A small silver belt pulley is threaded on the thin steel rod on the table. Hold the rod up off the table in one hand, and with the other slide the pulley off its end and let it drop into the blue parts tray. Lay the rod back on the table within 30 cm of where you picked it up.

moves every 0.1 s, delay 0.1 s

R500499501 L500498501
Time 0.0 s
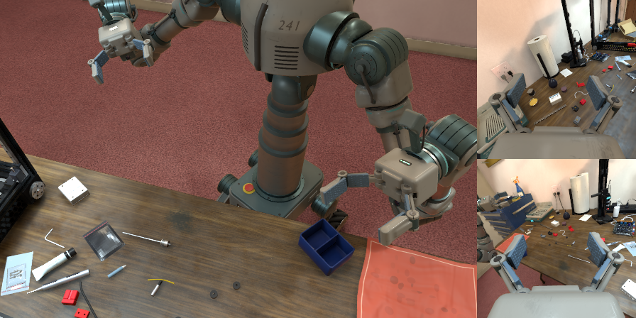C550 R441614405527507404405522476096e421670510 L537610318418508443449533579096e599680371

B500499504
B500495514
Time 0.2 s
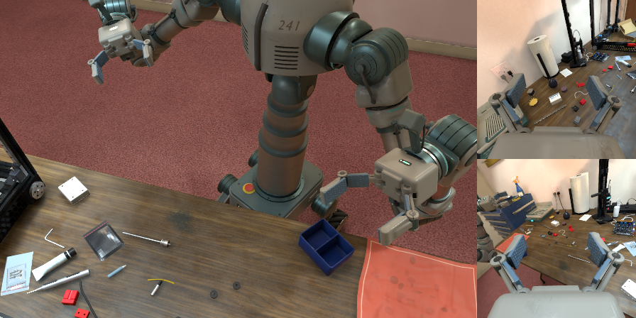C550 R442614404527507404406522475096e421670510 L537610318418508443448533579096e600680371

B501489527
B502484540
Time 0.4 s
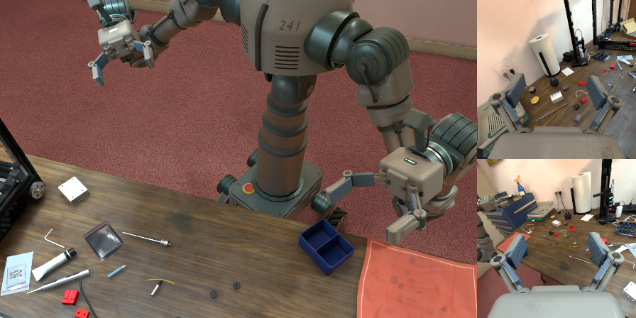C550 R443614402531508405407521472096e417670507 L542610319420508440445533577096e602680375

B502480552
B503477562
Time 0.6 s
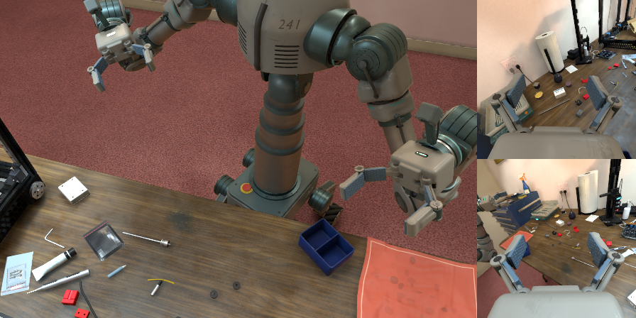C550 R444614397538507408409521465096e411670500 L549610323425508434440533572096e605679382

B504474568
B504473572
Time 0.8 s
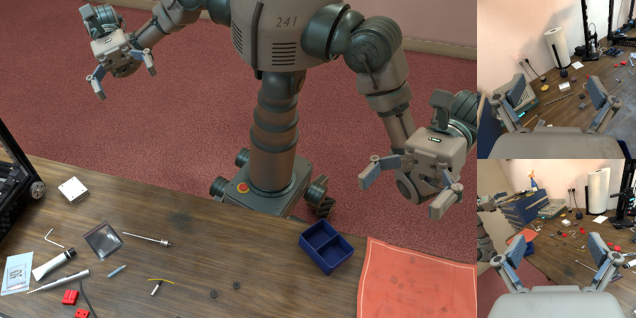C550 R446614392547507412413521455096e403670491 L558610329432508427433533566096e608679393

L500499501 B503472575
B503473573
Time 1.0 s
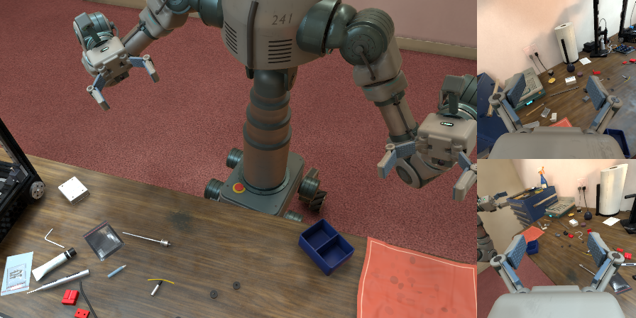C550 R450614386557507418419522446096e396670479 L568610336441508419425533558096e611680406

R501498502 B504475568
B504477562
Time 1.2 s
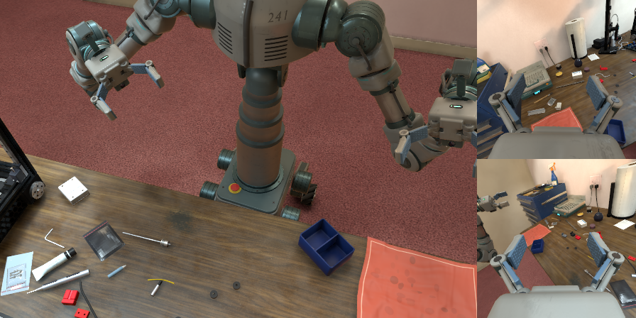C550 R454614382565507424425522437096e391670468 L577610345450508414420533549096e612680418

B503480554
B502484544
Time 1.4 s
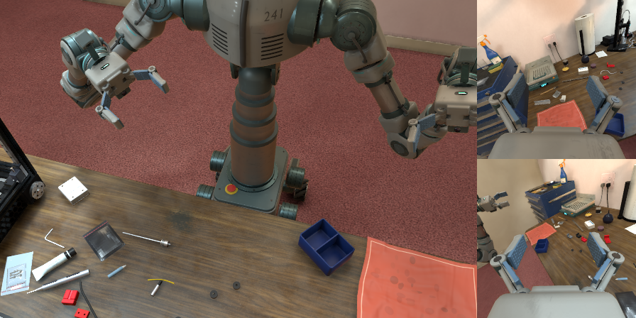C550 R458614377571507430431522431096e387670458 L583610351458508410416533542096e611680427

B501489531
B500494517
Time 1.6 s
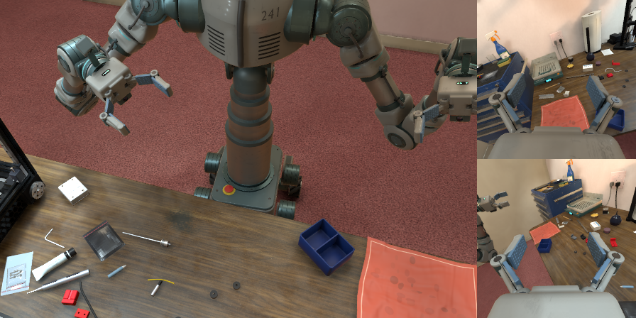C550 R460614375575507434434522428096e386670452 L586610355462508408414533538096e611680433

hold
hold
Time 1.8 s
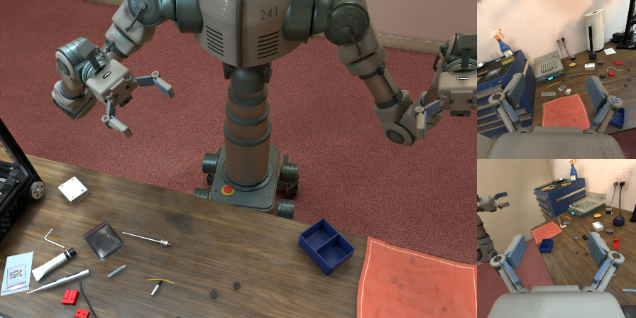C550 R460614375576507435435522427096e385670451 L587610356463508407413533537096e611680434

hold
hold
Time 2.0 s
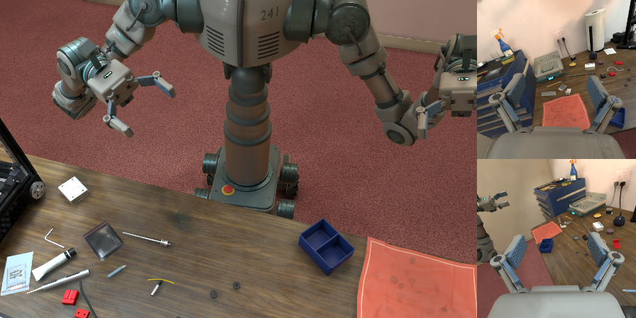C550 R461614375576507435435522427096e385670451 L588610356463508407413533537096e611680434

hold
hold
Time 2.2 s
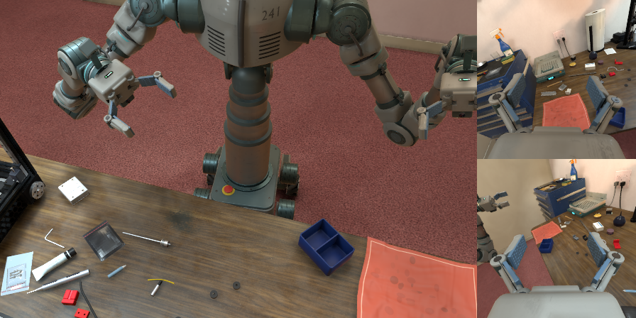C550 R461614375575507435435522427096e385670451 L588610356463508407413533537096e611680434

R498501500500499501500 L497501501501501499500
R497505499501498503500 L494504501503503498500
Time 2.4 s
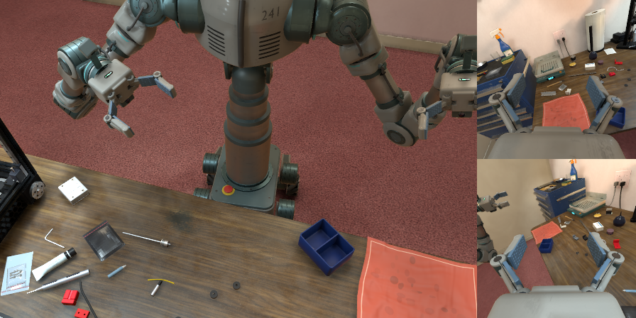C550 R461615375576508435435521427096e385670451 L587610356463508408414533538096e611680434

R494511498501497505500 L490509500506507496500
R491516496502495507500 L486513499508510495500
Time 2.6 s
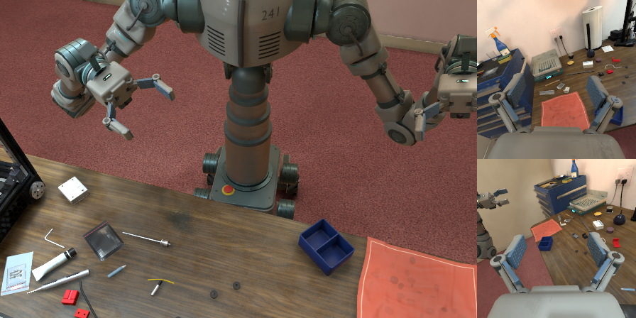C550 R460617374577511437436519426096e384669452 L585612356459513410416534543096e613678435

R489521494503494510500 L483517499509511494500
R488525492503493512500 L481518499510512493500
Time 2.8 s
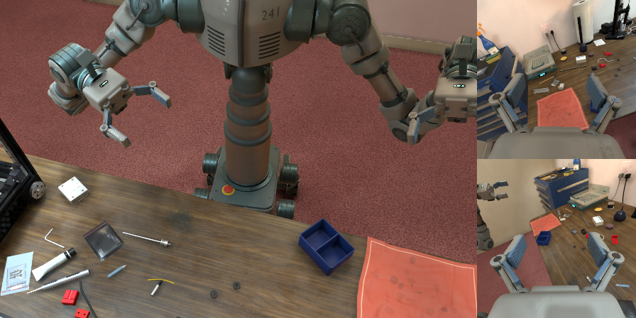C550 R457622372579518441438516423096e382667453 L582616355452521415422534552096e615676435

R487526492503492512500 L481518499511513493500
R486526492503492512500 L481518500511513493500
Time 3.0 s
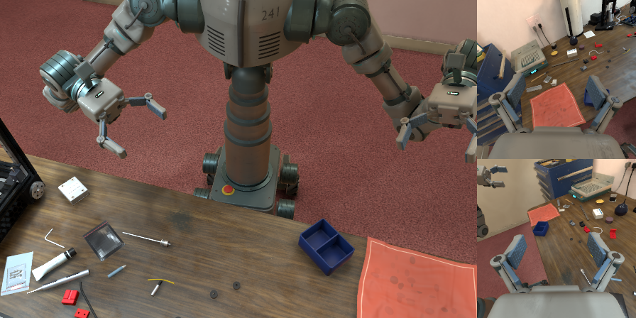C550 R455628370580526446442513420096e381665453 L578621355446530422429534562096e618673434

R486526492503493513500 L481519500511513493500
R487527492503493513500 L482519500511513492500
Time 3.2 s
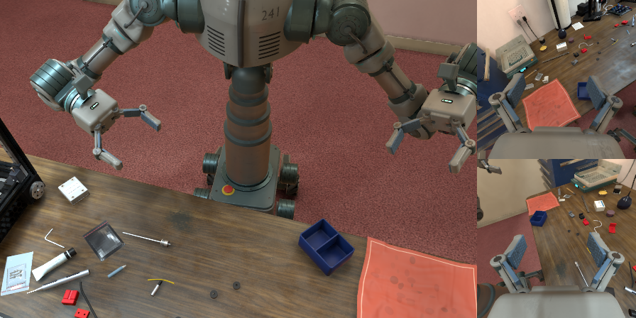C550 R452634368580535452445509417096e379663452 L573625354440540431438531572096e621670433

R487527493504493512500 L482518500511513493500
R486528493504493512500 L482518499511513493500
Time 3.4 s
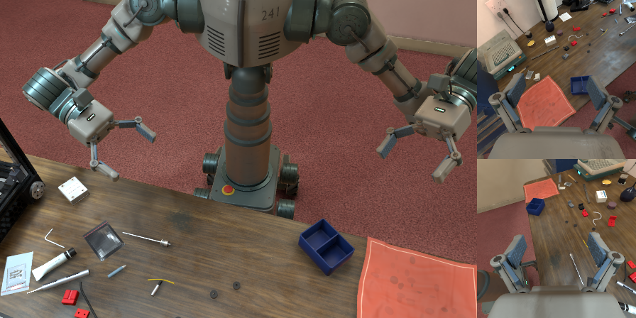C550 R449641367579544457450507414096e378662451 L569630354436548440447528580096e624666431

R486529492503493513500 L482519499510512493500
R486530491503492513500 L482520500510512493500
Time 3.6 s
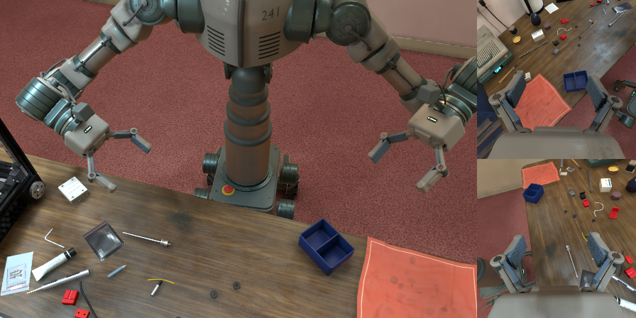C550 R446647364577552463454504411096e378660449 L565634354434556451456524587096e626662428

R486532491503492513500 L482522500511513493500e501487482
R486534491503493513500 L482523500511513493500
